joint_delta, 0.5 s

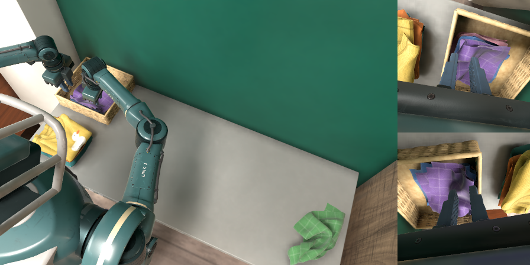R joints 81 -13 -84 54 -98 78 151, 492 173 902, 4 23 -97, -99 -9 -6, 19. L joints 94 55 -101 95 90 -81 -49, 493 299 909, 5 1 -100, 100 2 5, 20. Torso joints 370. Base. Camera -15 -396 1911, 46 15 -88, 39 -92 5

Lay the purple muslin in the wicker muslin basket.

R544622506666521563392506 L506500514492516497524507
